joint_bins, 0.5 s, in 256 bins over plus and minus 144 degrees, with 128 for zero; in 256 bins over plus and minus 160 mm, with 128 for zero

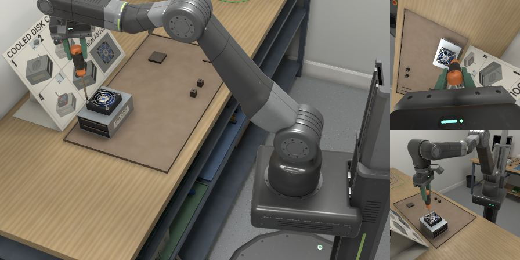R joints 8 49 35 0 96 -111, 702 -158 277, 0 0 -100, 97 23 0, 33. Torso joints 465. Base. Camera 131 1134 1317, 13 -70 -70, -99 -15 -3

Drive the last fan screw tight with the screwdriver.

128 128 129 128 127 103 0 128 128 128 128
